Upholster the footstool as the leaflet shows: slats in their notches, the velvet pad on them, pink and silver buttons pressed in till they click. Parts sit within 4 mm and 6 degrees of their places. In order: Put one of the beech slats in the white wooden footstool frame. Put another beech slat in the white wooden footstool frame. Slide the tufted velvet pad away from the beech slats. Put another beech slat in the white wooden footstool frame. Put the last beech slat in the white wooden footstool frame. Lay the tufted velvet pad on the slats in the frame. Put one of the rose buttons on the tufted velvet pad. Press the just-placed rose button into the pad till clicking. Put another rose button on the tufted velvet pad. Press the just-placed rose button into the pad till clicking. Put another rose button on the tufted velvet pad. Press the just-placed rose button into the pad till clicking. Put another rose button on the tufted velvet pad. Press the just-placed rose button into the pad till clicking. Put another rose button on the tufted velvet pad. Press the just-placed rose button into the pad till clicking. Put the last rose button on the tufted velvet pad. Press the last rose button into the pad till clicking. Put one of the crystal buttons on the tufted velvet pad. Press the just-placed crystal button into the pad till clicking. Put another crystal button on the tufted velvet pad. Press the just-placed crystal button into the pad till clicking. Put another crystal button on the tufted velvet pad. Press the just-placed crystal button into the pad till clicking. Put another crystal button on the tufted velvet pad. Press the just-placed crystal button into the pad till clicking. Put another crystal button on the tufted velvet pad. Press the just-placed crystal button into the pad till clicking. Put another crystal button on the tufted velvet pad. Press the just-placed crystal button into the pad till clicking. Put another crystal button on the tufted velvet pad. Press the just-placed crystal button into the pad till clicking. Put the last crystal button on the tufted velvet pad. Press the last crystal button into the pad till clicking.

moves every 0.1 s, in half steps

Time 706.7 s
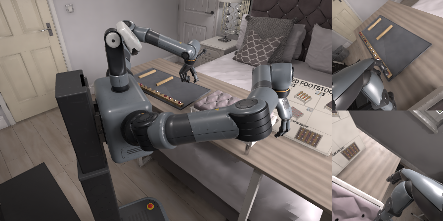C534 R604635432474590536556544430096t517487622i529602625m506607624r482607621e547579358 L526644537529591471560459432027t517484609i526427609m506456575r487460567e440571544

R490488401499520502500 L420516565507512504500t500491499
R488488404500518500500 L421516563508512505500t500496500
R489486403500518500500 L420518565508512505500
R489486403499518502500 L423518564508512505500t500499500
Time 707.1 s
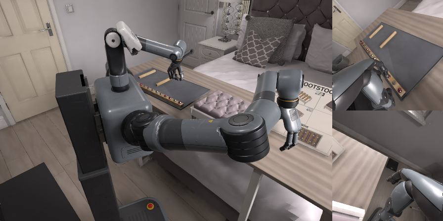C534 R602632410480590539545544422096t517487622i529602625m506607624r482607621e538579342 L509647552524593473554464424017t517477608i526432609m506456575r487460567e420582545

R488488404499516502500 L422516566510512507500t500502500i500501500
R489488407499514502500 L420516565510514507500t501497498i500505498m500500498r500500498
R491488411499510502500 L420516565511514505500t500500499i500501500m500500499r500500499
R494490425 L420516565511514505500t500499500i500499500m500500501r500500501
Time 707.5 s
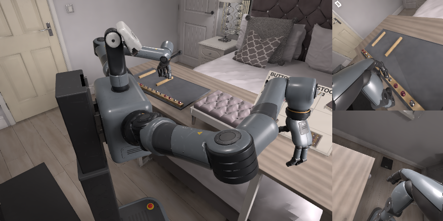C534 R599629389484590541536544418096t517487622i529602625m506607624r482607621e528580330 L491651567518596478547472417014t518476607i526435608m506456574r487460566e404591541

R494492444500502500500 L423516564510516507500i500497501m500500501r500500501
R497496467 L422516566510516507500
L422518566511514505500
R500500500 L422518566511514505500
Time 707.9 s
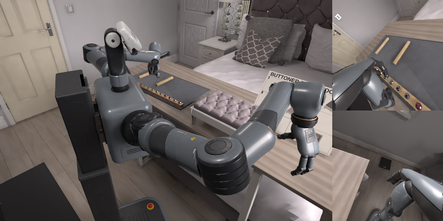C534 R599628381484590541535544417096t517487622i529602625m506607624r482607621e524581326 L474654582512598483538480410015t517476608i526432609m506456575r487460567e392596533

L420516565510514507500e462498463
L420516565510514507500e470486466
L421516563511514505500e476478468
L420516565509514504500e482476472
